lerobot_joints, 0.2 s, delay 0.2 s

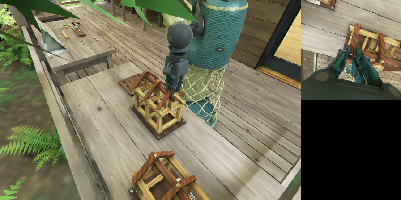R joints 157 30 5 103 -35 -59 69, 698 -403 290, 0 0 -100, -82 -57 0, 18. Torso joints 592. Base. Camera 1249 -518 743, -72 1 -69, 2 100 0
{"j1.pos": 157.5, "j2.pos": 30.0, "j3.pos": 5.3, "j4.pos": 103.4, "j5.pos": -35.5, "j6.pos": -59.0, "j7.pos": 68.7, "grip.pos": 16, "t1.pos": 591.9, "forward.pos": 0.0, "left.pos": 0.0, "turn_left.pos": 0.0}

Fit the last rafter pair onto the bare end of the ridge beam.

{"j1.pos": 157.6, "j2.pos": 29.9, "j3.pos": 5.3, "j4.pos": 103.7, "j5.pos": -35.6, "j6.pos": -58.2, "j7.pos": 68.9, "grip.pos": 9, "t1.pos": 591.9, "forward.pos": 0.1, "left.pos": 0.0, "turn_left.pos": 0.0}
